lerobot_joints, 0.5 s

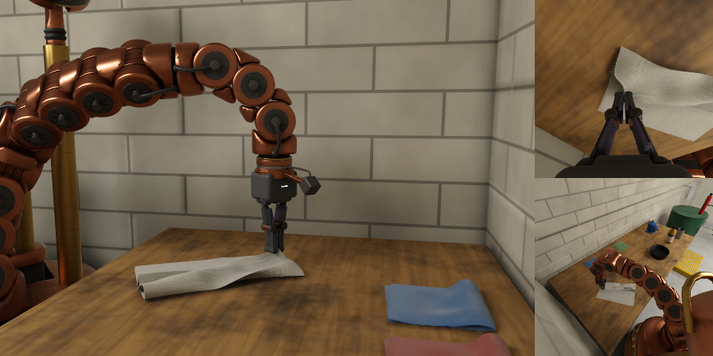R joints -96 9 27 11 -46 32 51, 375 457 43, 0 0 -100, 17 -99 0, 2. Torso joints 448. Camera 1121 -24 297, -84 52 -15, 53 85 0
{"j1.pos": -96.4, "j2.pos": 9.0, "j3.pos": 26.6, "j4.pos": 10.9, "j5.pos": -45.5, "j6.pos": 31.5, "j7.pos": 51.1, "grip.pos": 2, "t1.pos": 448.2}

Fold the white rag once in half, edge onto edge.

{"j1.pos": -96.9, "j2.pos": 9.1, "j3.pos": 25.7, "j4.pos": 11.6, "j5.pos": -43.6, "j6.pos": 31.0, "j7.pos": 44.5, "grip.pos": 0, "t1.pos": 448.2}
